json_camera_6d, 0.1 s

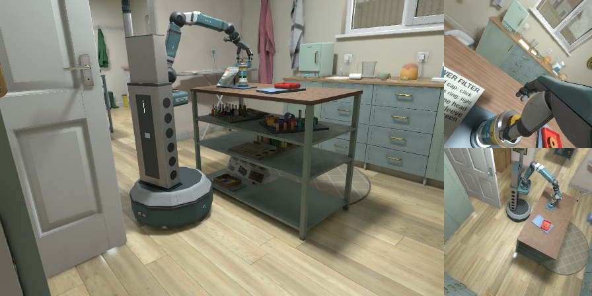R 156 -620 2047, 5 96 29, 90 -17 41, 74, tips 15 2 125, 21 91 126, 4 91 125. Base. Camera 1050, -4 -95 -30
{"arm": {"position": [0.156, -0.620, 2.047], "rotation": [-0.437, -0.236, 0.868, 0.898, -0.169, 0.406], "gripper": 0.074, "thumb": [0.015, 0.002, 0.125], "index": [0.021, 0.091, 0.126], "middle": [0.004, 0.091, 0.125]}, "base": [0.000, 0.000, 0.000]}

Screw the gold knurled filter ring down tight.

{"arm": {"position": [0.147, -0.615, 2.032], "rotation": [-0.499, -0.157, 0.852, 0.862, -0.185, 0.471], "gripper": 0.075, "thumb": [0.015, 0.004, 0.125], "index": [0.021, 0.090, 0.126], "middle": [0.004, 0.090, 0.125]}, "base": [0.000, 0.000, 0.000]}
